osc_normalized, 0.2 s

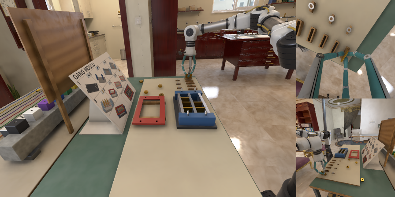R 216 -752 42, 0 0 -100, -20 -98 0, 8, tips 0 -11 200, 6 5 201, -10 6 200. Base. Camera 605 230 417, -8 -88 -47, -99 12 -6

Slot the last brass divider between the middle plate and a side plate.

[0.000, 0.000, 0.000, 0.000, 0.000, 0.000, 1.00, 0.000, 0.065, -0.024, -0.058, -0.032, -0.033, 0.075, -0.047, -0.031, 0.000, 0.000, 0.000]
